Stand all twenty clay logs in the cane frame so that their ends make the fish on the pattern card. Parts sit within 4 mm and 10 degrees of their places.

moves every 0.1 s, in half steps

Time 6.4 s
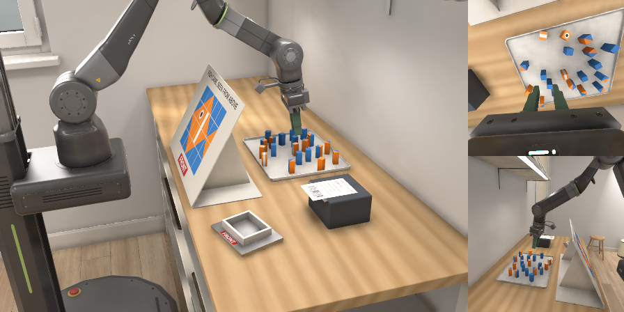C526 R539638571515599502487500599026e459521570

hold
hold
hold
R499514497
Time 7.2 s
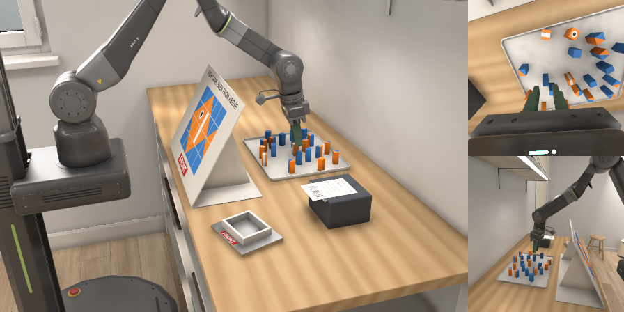C526 R540648570515599502488500599026e463525570

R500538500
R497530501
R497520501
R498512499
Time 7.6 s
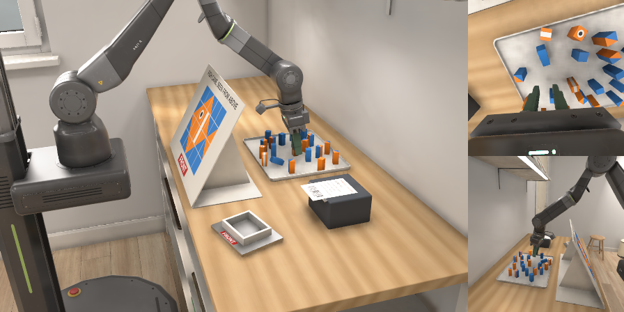C526 R540654570515599502488500599026e466529571

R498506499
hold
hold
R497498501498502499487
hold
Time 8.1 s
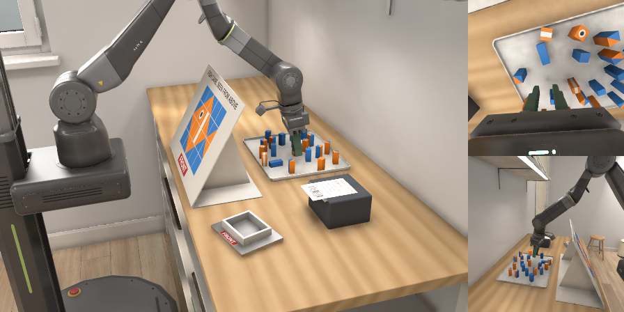C526 R540654570515599502489500599026e466529571

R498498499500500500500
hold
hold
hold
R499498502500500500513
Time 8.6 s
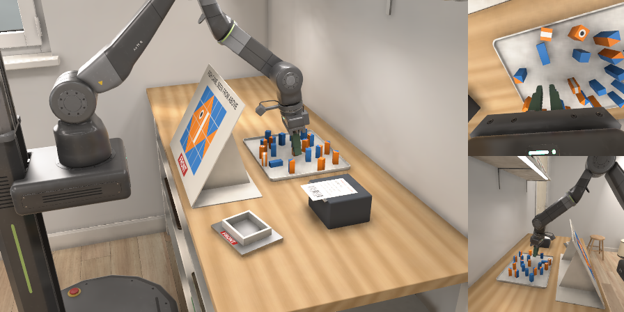C526 R540654570515599502489500599013e466529571

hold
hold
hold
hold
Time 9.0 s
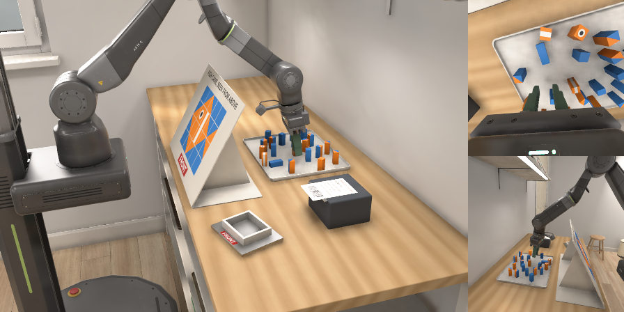C526 R540654570515599502489500599026e466529571

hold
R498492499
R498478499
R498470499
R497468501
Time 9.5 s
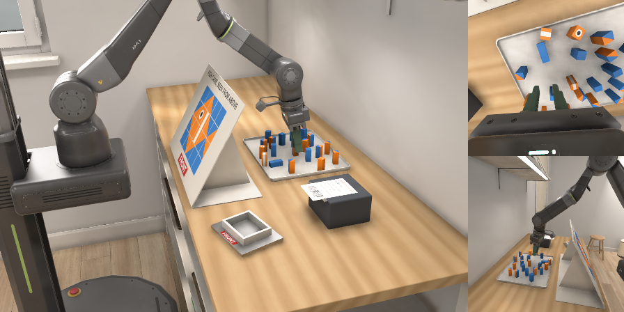C526 R540651570515599502489500599026e465527571

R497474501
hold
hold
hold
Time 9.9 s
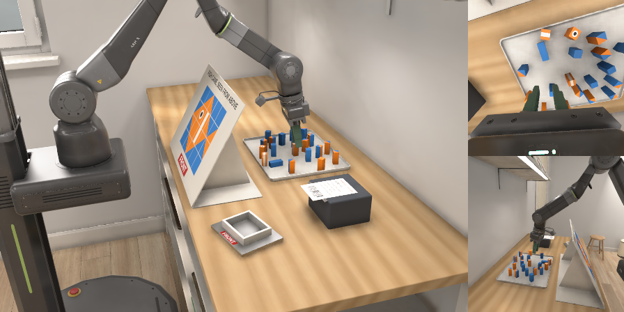C526 R540648570515599502489500599026e463526570

hold
R494486499500498500500
R485476499499496502500
R458474498496490507500
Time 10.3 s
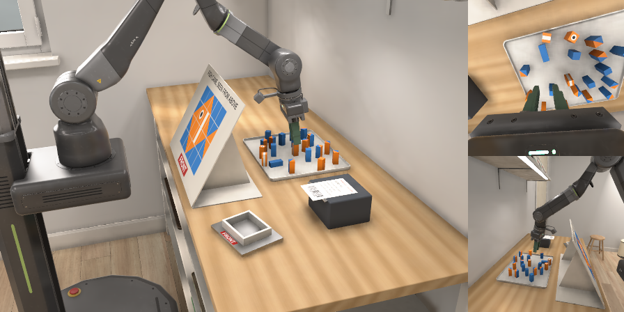C526 R537645570514599501486501599026e462524570

R434482496494484511497
R432502495493480512500
R443522496492478514500
R465528497493482512500
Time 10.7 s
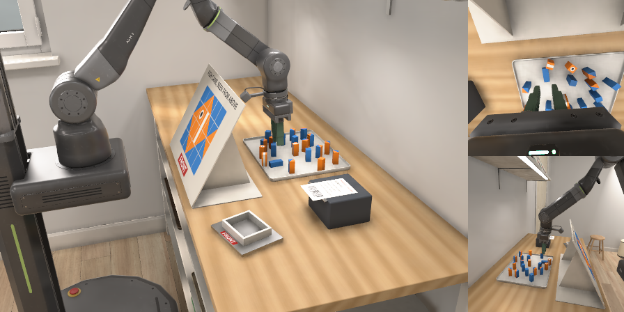C526 R524646569505600498471504596023e457520571

R483522498493486508500
R492512498
R496504500499498502500
hold
hold
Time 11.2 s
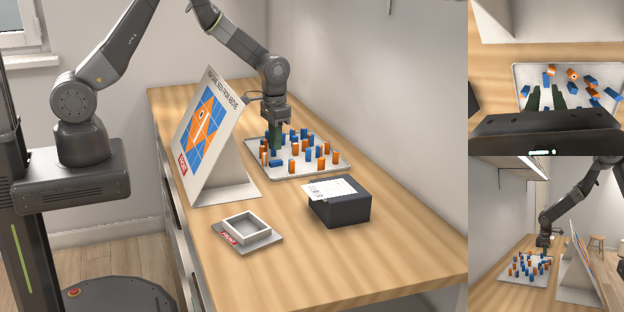C526 R523649568502600496467505594023e459522572

R500506500
R498518499
R498526499
R499530497
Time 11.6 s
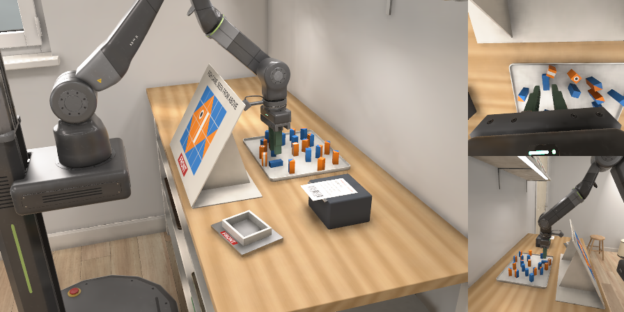C526 R523653568502600496467505594023e461524572

R499534497
R498534499
R498528499
R498520499
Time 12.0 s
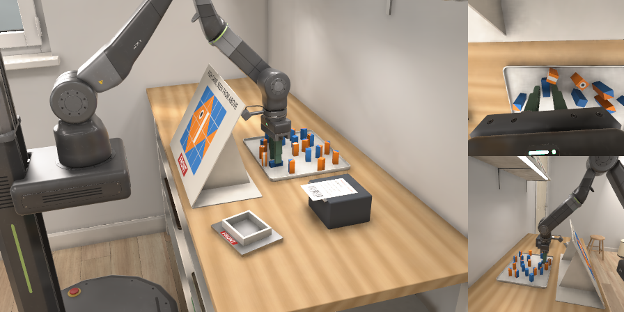C526 R523660568502600496467505594023e465528573

R498512499
R498506499
hold
hold
R498498499500500500490
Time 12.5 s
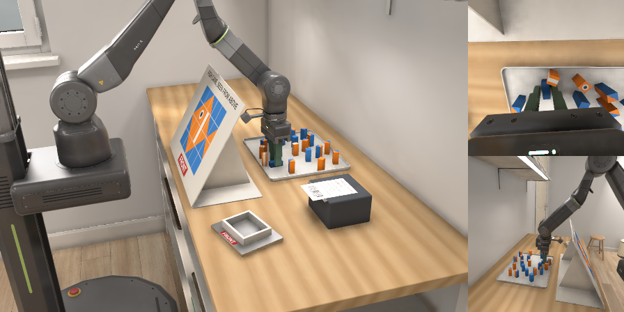C526 R523662568502600496467505594023e466529573

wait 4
R497498501500500500497
hold
hold
hold
R500494500
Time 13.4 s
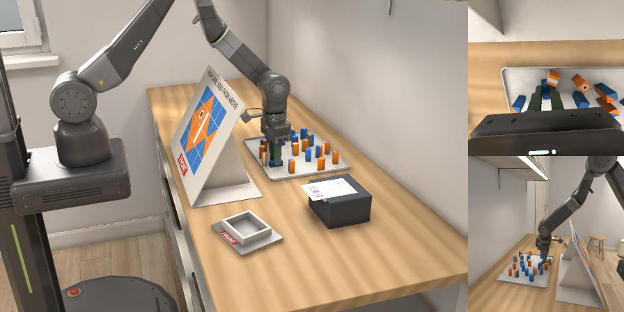C526 R523662568502600496467505594015e466529573

R500486500
R498476499500498500500
R498466499500490500500
R497456501502470501500
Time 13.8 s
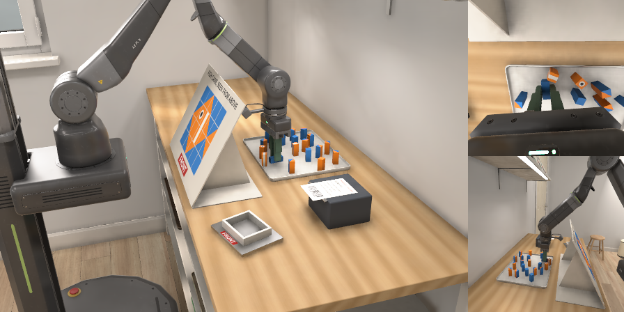C526 R523657568502600496464505593015e464527573

R499450502502450501500
R505456503503432504500
R511464504502422505500
R518480505500420504500
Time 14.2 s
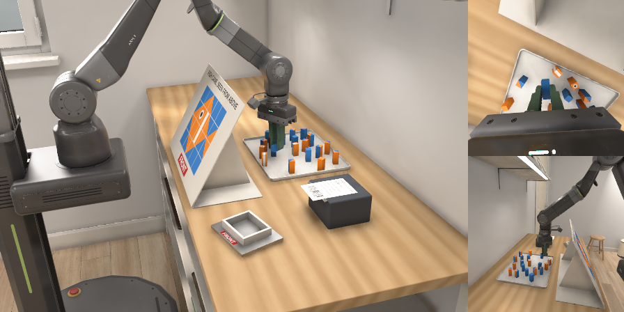C526 R525648568501600498425502566015e460522571

R519494506501424503500
R516502504501442503500
R506504501501462503500
R500502500500480500500
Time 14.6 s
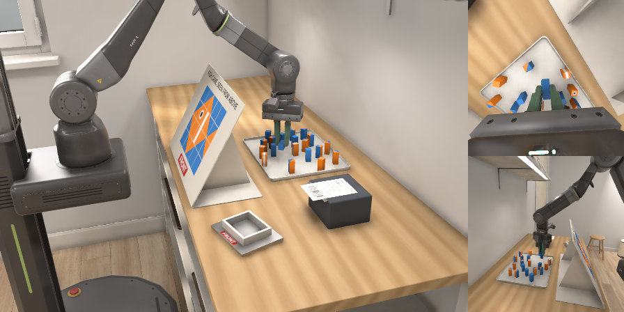C526 R528648569499600499404500528015e462524571

hold
hold
hold
R500516500499500497500
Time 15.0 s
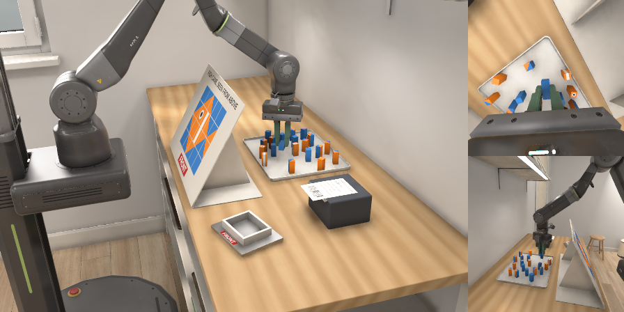C526 R528648569500600499403500525015e462524571

R500534500500500496500
R498550499500500496500
R496554498500500496500
R498542499
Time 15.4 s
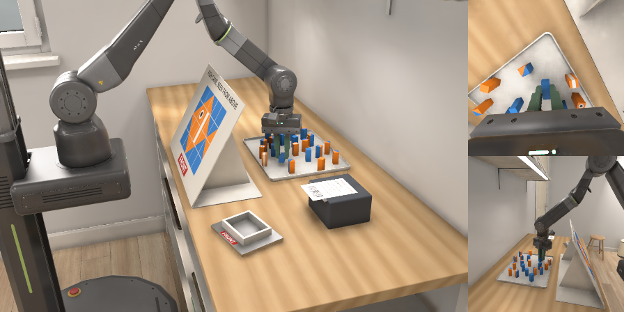C526 R528659569503600498403503525015e466529572

R498526499
R498514499
hold
R497502501
R497502501500500500508
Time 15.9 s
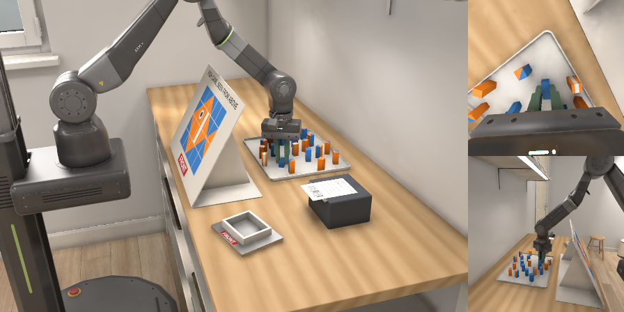C526 R528662569503600499403504525015e468531573

hold
hold
hold
hold
hold
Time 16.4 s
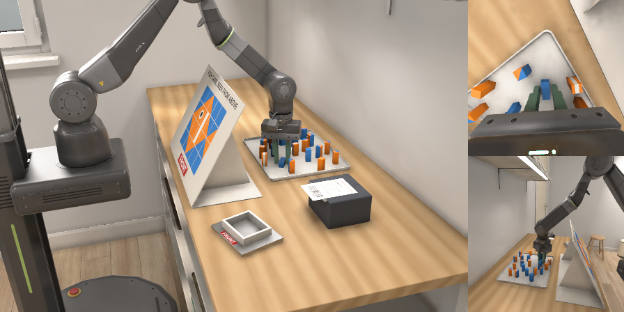C526 R528662569503600499403503525023e468531573

hold
hold
R500496500509500496500
R500494500522500494500
R498494499538500493500
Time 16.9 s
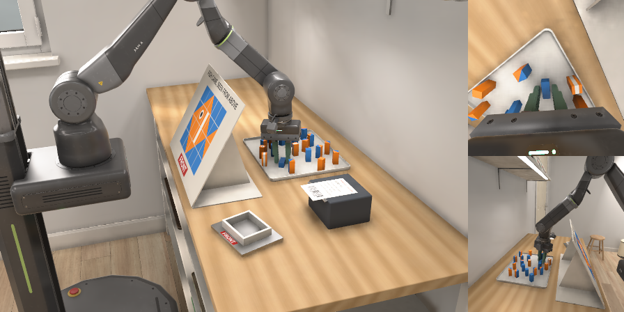C526 R528662569506599510403503525023e467530570

R497494501549498493500
R499496502555498491500
R500498504556500489500
R503498504544500490500
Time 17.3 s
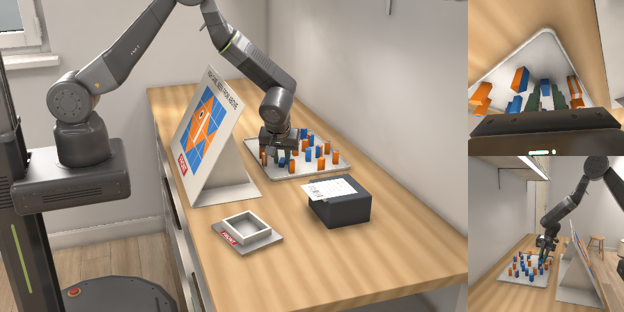C526 R528661570513588546403500525023e470531556

R501498503531500494490
R499500502517500498500
hold
R497498501
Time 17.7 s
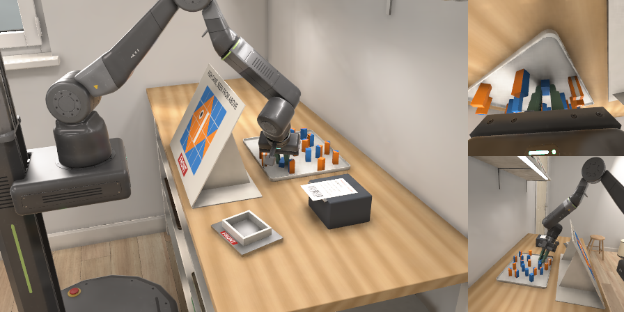C526 R529661570514582555403499525015e472533550

hold
R499498502498500499497
hold
hold
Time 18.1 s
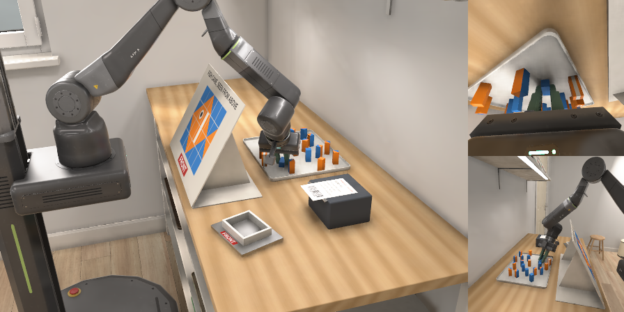C526 R529661570514582555403500525015e472533551

hold
R497478501
R497456496497502501500
R494436478490506501500
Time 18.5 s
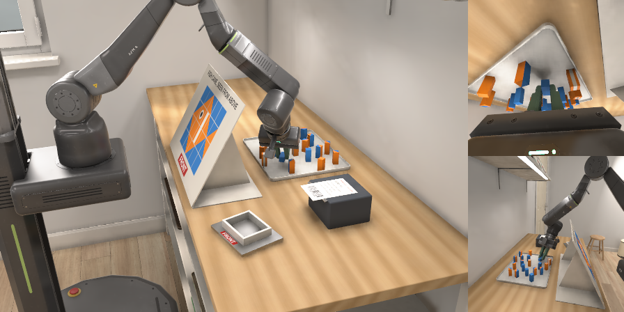C526 R529655569514583553404500526015e469530551

R489430453484512505500
R482444415475518509500
R477466383466524513500
R474480368458528518500
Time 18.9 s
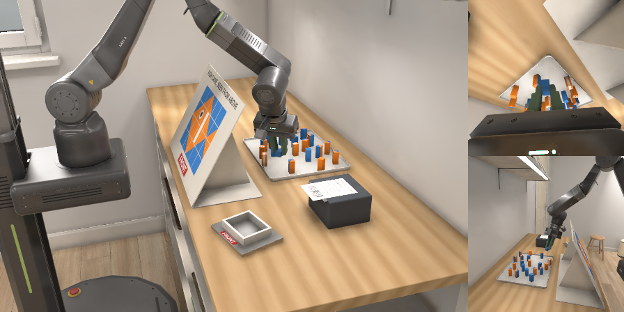C526 R525645549514594532409500541015e459520549

R473484365454532523500
R472488364451536528500
R468490362451538532500
R466494361449540539500
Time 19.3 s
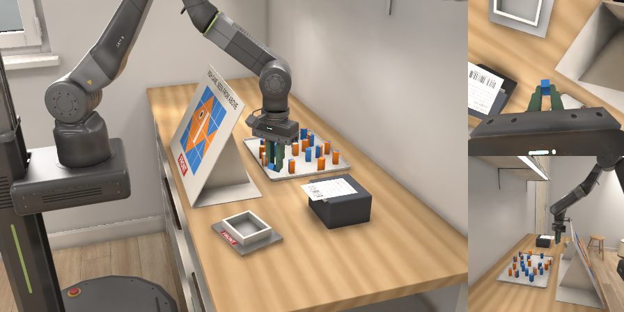C526 R519642519496600497423499564015e458519546

R464496362451542544500
R464496365455542546500
R462498368458540548500
R462500370464538549500
